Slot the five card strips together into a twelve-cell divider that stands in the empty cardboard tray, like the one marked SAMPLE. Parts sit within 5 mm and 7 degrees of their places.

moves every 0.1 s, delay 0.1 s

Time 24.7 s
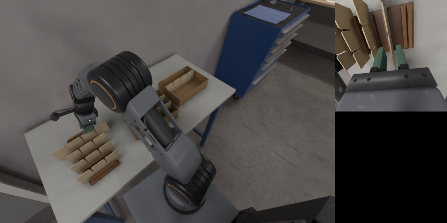C553 R409654337477594477432501573026e477556309

R494524494500499500474
R495519495
R497512497
R499505499
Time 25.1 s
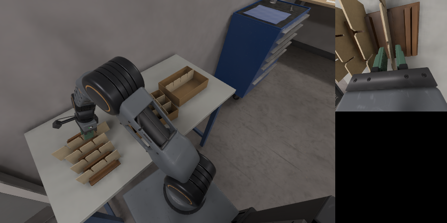C553 R407663335477594476431502572019e472560310

R500502499
hold
hold
R500489500
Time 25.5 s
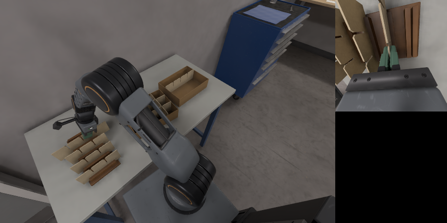C553 R406664335477594477431501573002e472561311

R501476501
R507464507
R514459513
R519459517500501500500
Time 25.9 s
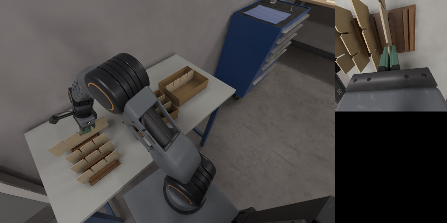C553 R409651338477594477431501573002e478555308

R520465518500504500500
R522476519501511500500
R525485520502519500500
R529492522503525501500
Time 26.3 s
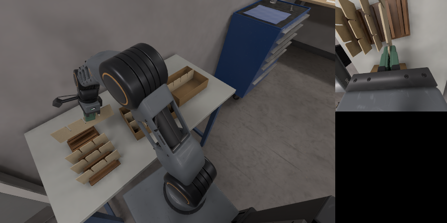C553 R418640346473595482443500582002e487549306

R531495523503529501500
R532497524503531501500
R533497524503531500500
R533497524503531500500
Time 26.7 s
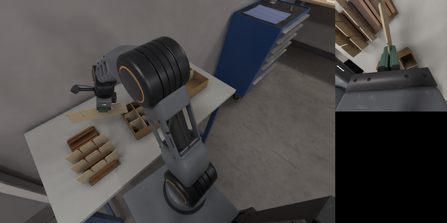C553 R430638355468595497478496598002e494546304

R533497524502531499500
R533498524502531499500
R534499524502531499500
R535499524501531499500
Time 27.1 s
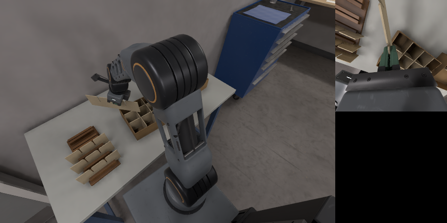C553 R444637365471595514523493597002e501543301

R534499524501531499500
R535500524501531499500
R535500523500531499500
R535500523500531500500
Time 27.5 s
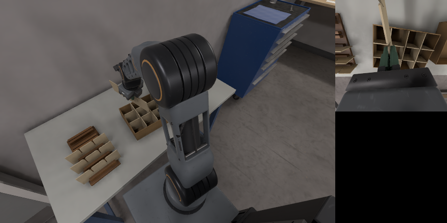C553 R458637375481595526563491577002e504543301

R535501523500531500500
R536502523500531500500
R535502522500531500500
R535502523500531500500
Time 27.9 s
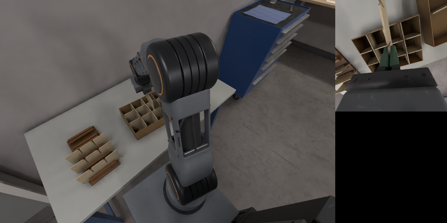C553 R473637385494595532591492541002e506543303

R535503523500531501500
R535504522500531502500
R536504522500531502500
R535504522501531502500
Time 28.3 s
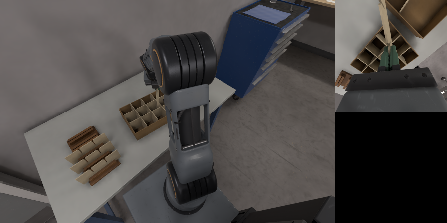C553 R490639396508595531599494491002e507546311

R534504522501531502500
R532504520501529502500
R529503518502525502500
R522503513502519501500
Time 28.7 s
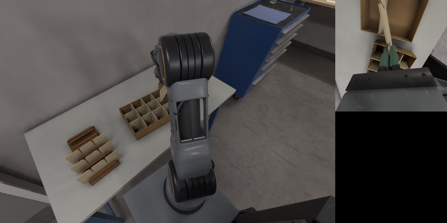C553 R502640404517595527589497455002e508549317

R514502508501512500500
R508501505501507500500
R504500503500504500500
R502500501500502500500
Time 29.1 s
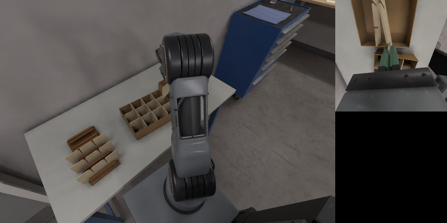C553 R507641407520594526581499441002e510551321

hold
R500500500
hold
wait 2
R508501507
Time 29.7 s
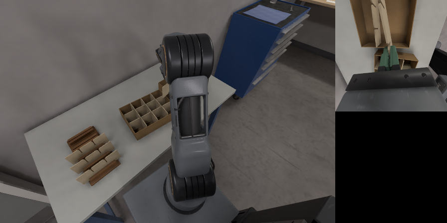C553 R508641407521594525580499440002e510551321

R517503515
R527506525500500501500
R532508530
R531512528
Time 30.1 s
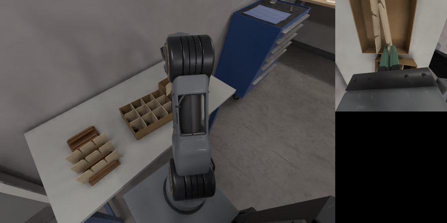C553 R516643415520595525580499440002e513556329

R524515521
R513518512
R504520504
R500524500501501500500
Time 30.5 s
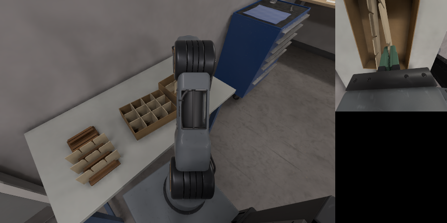C553 R524648422520595525580499440002e516561334

R499527499501502500500
R500525500500504500500
R500520500500506500500
R500514499500507500500
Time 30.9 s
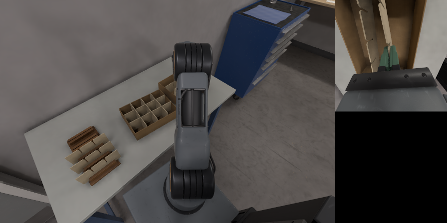C553 R524659422521595525578500437002e515565338

R500510499500506500500
R500507500500505500500
R500505500500504500500
R500504499500504500500
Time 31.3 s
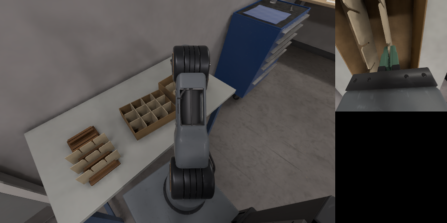C553 R524664422523595523572500431002e515567341

R500504499500504500500
R500505500
R500504500
R500502500
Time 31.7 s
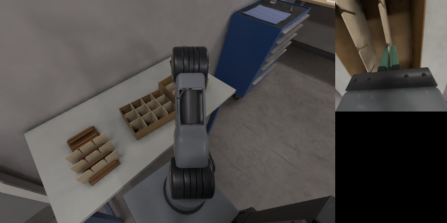C553 R524666422524595522569499427002e515569342

hold
hold
R500501500500500500510
R500501500500500500506
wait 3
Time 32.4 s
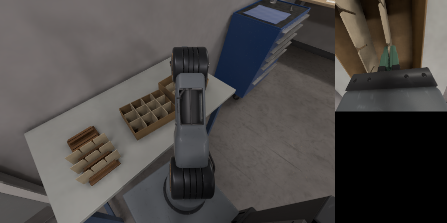C553 R524666422524595522569500427006e515569342

hold
hold
hold
hold
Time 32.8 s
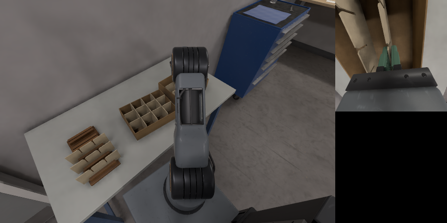C553 R524666422524595522569500427006e515569342

hold
hold
hold
hold
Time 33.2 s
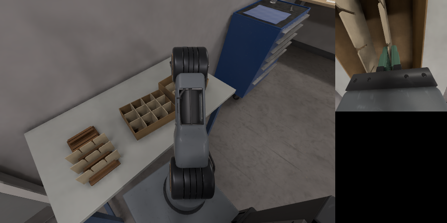C553 R524666422524595522569500427006e515569342

hold
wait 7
R500500500500500500511
hold
hold
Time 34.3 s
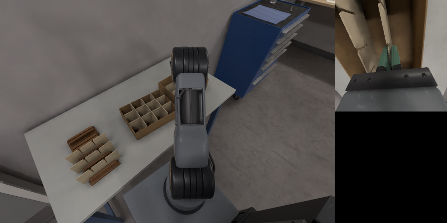C553 R524666422524595522569500427006e515569342

hold
hold
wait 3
R500489500500500500509
R500477500
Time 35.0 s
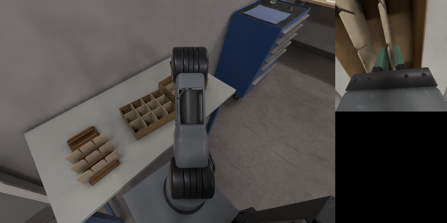C553 R524666422524595522569500427017e515569342

R499469499
R496468496500501502500
R485473488500501506500
R473480478501500511500
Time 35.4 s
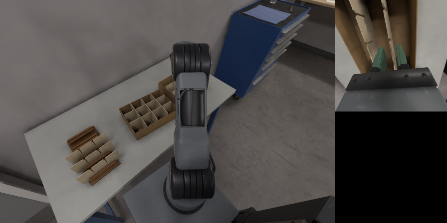C553 R523655421523595522568500427026e515563337

R460487469501500516500
R452490462501500519500
R448492458499499520500
R447492457497497520500
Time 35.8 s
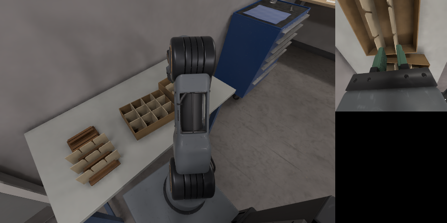C553 R508648409503597523566515427026e513554326

R448494458495496519500
R448495457493496518500
R447495456490495517500
R447496455488494517500
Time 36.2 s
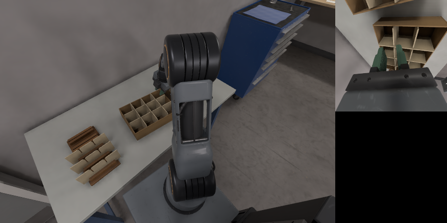C553 R487645391477596516564528428026e511547315

R448497454486493516500
R448497454484493515500
R448498454481493514500
R449499454478493513500
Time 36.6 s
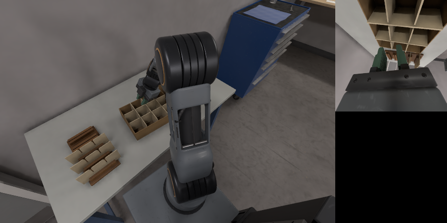C553 R463643369454588492564527428026e506546310

R451499455476493512500
R453499457475494511500
R456502460476495510500
R460506462477496509500
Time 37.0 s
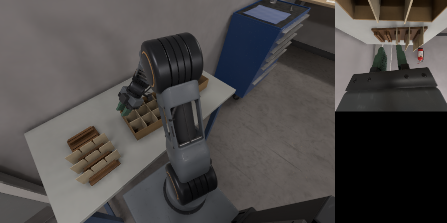C553 R445643353444575464567514427026e501548314

R466516469481498507500
R473525476486499505500
R483526485491499503500
R491522491
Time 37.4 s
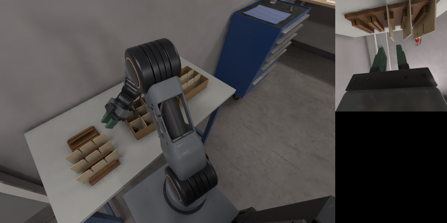C553 R430650338439555443569500427026e489557322

R496515496
R498509498
R499504500
hold
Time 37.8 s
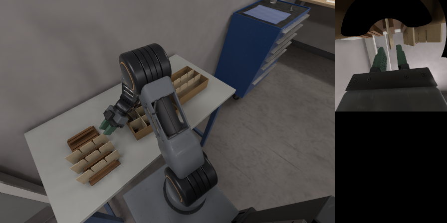C553 R428656336439554442569499428026e487559324

hold
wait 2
R495505495499501500500
R490511490
R485515486499500500500
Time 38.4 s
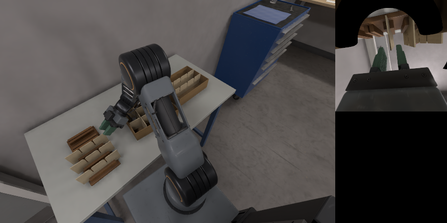C553 R427657336439554442568499427026e486560324

R484515485499500501474
R487511489
R492507493
hold
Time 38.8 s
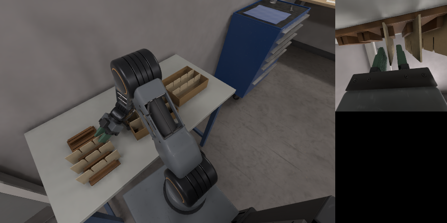C553 R421663330438552441568498427021e480564325

R499501499
hold
hold
R502493501504500496500
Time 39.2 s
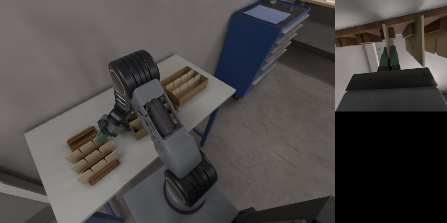C553 R421663329438552441568499427003e480564325

R504484503507500491500
R505476504512500487500
R504472503515499483500
R503471502517499481500
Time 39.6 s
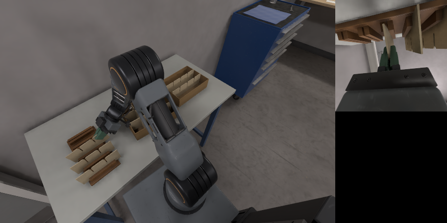C553 R422658330445564447568499427002e484557318

R501473501517500481500
R499477499517500481500
R497480497517500481500
R495482495517500481500
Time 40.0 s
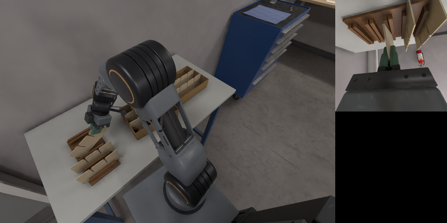C553 R422646331466588466568498427002e489548304

R494484494517500481500
R492487493517500480500
R491490492517500480500
R490494490517500481500
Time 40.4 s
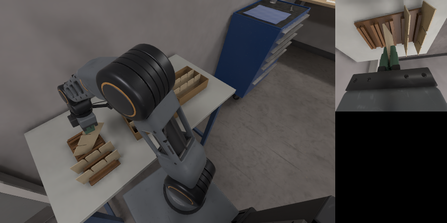C553 R420640329492599491568499427002e488546297

R488497489517499481500
R487500488517500480500
R486503487517500481500
R486507487515500483500
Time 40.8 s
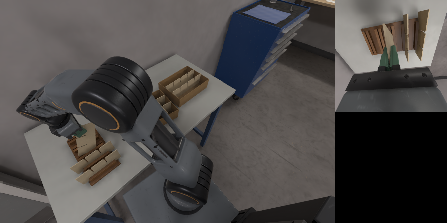C553 R415638324519597516568499427002e478550293

R487509488512500486500
R490508491508500490500
R495505494504500495500
R498503498501500498500
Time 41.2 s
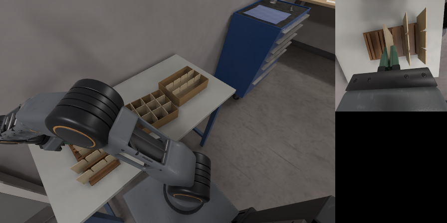C553 R410641319538586534568499427002e466558289

R500501499
hold
hold
R501501500499500500520
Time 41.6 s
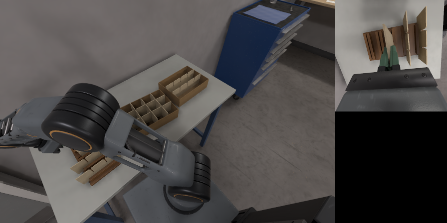C553 R409641318539585536568499427002e464560289

hold
hold
hold
hold
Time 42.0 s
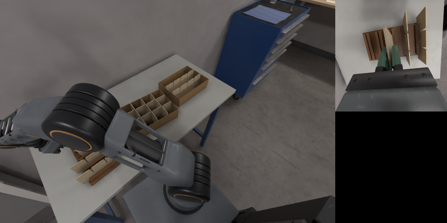C553 R409641318539585535568499427014e464560289

hold
R500499501500500501508
R501499502497500504500
R503499503493500508500
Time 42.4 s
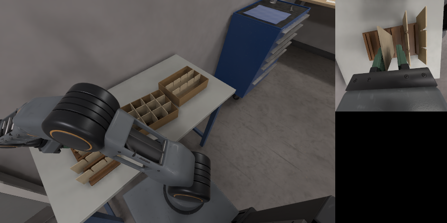C553 R409641319539586535568499427030e465559289

R505500504488500512500
R506500505485500516500
R506499506484500519500
R506499506483500520500
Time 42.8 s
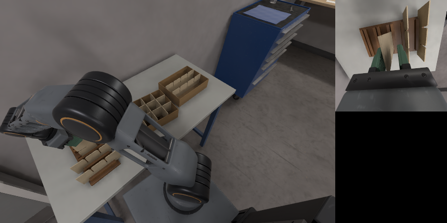C553 R411642320521596518568498427030e475552292

R506500505482500520500
R506501505482500519500
R506501505482501519500
R506502506482501519500
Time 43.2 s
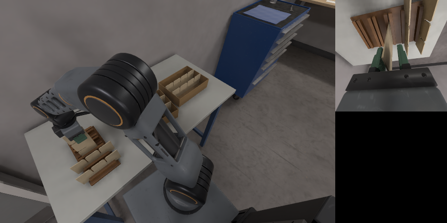C553 R413642322497600495569498427030e482548295

R505503506483500520500
R505504505483500520500
R505506504483500519500
R505508504482500519500
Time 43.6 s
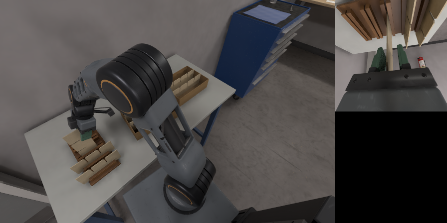C553 R415643324470590470568498427030e488547300

R504512504482500520500
R503513503483500520500
R500515501483500520500
R498517499483500519500
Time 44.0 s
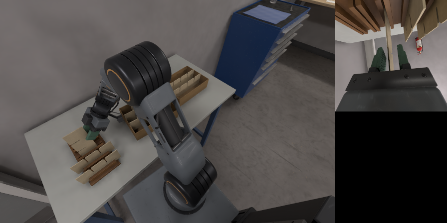C553 R417647326447568449568498427030e486552310

R495516496486501516500
R494514494489501512500
R495510494493500507500
R496506497496500504500
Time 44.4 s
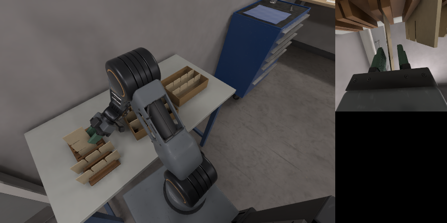C553 R415654324433540437568498427030e479563322

R498503498
hold
hold
hold
